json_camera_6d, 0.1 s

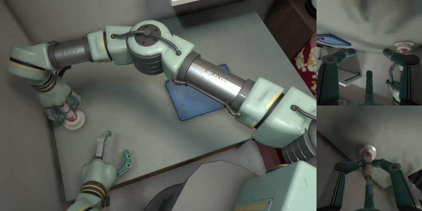R -287 7 751, 2 43 90, 65 68 -34, 23, tips 0 -20 147, 13 8 145, -21 12 147. L -139 123 697, 9 -50 86, -82 45 35, 74, tips 0 45 146, 39 -23 147, -39 -22 147. Camera 1616, 4 -42 -91
{"right": {"position": [-0.287, 0.007, 0.751], "rotation": [0.761, -0.592, 0.265, 0.648, 0.680, -0.343], "gripper": 0.023, "thumb": [0.000, -0.020, 0.147], "index": [0.013, 0.008, 0.145], "middle": [-0.021, 0.012, 0.147]}, "left": {"position": [-0.139, 0.123, 0.697], "rotation": [0.565, 0.734, 0.375, -0.820, 0.454, 0.348], "gripper": 0.074, "thumb": [0.000, 0.045, 0.146], "index": [0.039, -0.023, 0.147], "middle": [-0.039, -0.022, 0.147]}}

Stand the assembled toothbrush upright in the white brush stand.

{"right": {"position": [-0.287, 0.007, 0.752], "rotation": [0.761, -0.593, 0.264, 0.648, 0.679, -0.344], "gripper": 0.028, "thumb": [0.000, -0.023, 0.147], "index": [0.016, 0.009, 0.145], "middle": [-0.023, 0.013, 0.147]}, "left": {"position": [-0.139, 0.123, 0.697], "rotation": [0.565, 0.734, 0.376, -0.820, 0.454, 0.348], "gripper": 0.075, "thumb": [0.000, 0.045, 0.146], "index": [0.039, -0.023, 0.147], "middle": [-0.039, -0.022, 0.146]}}
